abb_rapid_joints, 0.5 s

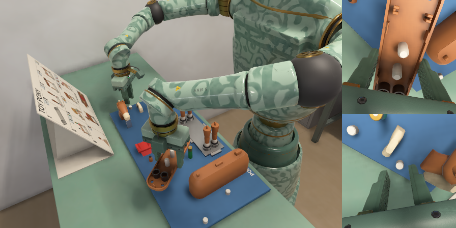R joints 88 47 -88 88 -128 100 -125, 541 -286 65, -1 0 -100, 71 71 0, 29. L joints 112 21 -115 77 131 -86 114, 572 128 125, 0 0 -100, -60 80 0, 57. Torso joints 283. Base. Camera 740 539 657, -32 -70 -64, -87 48 -8
T_ROB_R: MoveAbsJ [87.6,47.3,-88.0,88.0,-128.4,99.9,-124.9], vmax, fine, tool0;
T_ROB_R: g_MoveTo 28.8;
T_ROB_L: MoveAbsJ [111.5,20.8,-115.2,77.4,131.2,-86.2,113.7], vmax, fine, tool0;
T_ROB_L: g_MoveTo 56.7;
Set_torso [283.2];
Set_base [0.0,0.0,0.0];

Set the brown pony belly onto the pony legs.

T_ROB_R: MoveAbsJ [87.0,47.2,-88.0,87.0,-128.7,99.0,-124.7], vmax, fine, tool0;
T_ROB_L: MoveAbsJ [113.2,21.7,-112.1,85.0,130.5,-88.6,99.8], vmax, fine, tool0;
T_ROB_L: g_MoveTo 46.8;
